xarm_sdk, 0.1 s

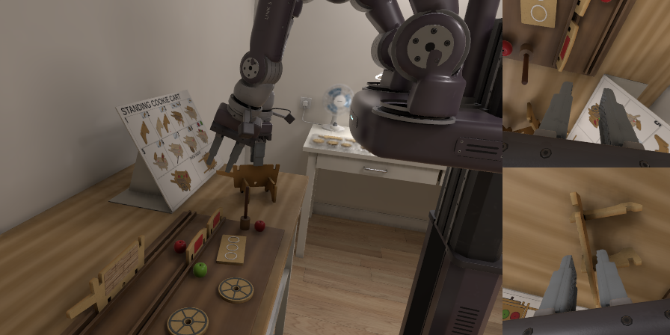R 396 -146 107, 1 0 -100, -49 87 0, 26. L 418 131 184, 37 -10 -92, 91 23 34, 33. Base. Camera 187 820 432, 21 -92 -33, -97 -25 7
right.set_servo_cartesian([395.8, -145.7, 106.8, -180.0, 0.4, -150.7])
right.set_gripper_position(236)
left.set_servo_cartesian([417.7, 130.5, 183.8, 160.0, 10.4, 100.6])
left.set_gripper_position(301)
base.move(0.0, 0.0, 0.0)

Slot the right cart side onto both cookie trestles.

right.set_servo_cartesian([395.8, -145.8, 106.7, -180.0, 0.4, -150.7])
left.set_servo_cartesian([432.8, 181.8, 184.4, 162.6, 4.9, 101.2])
left.set_gripper_position(269)
base.move(0.0, 0.1, 0.0)
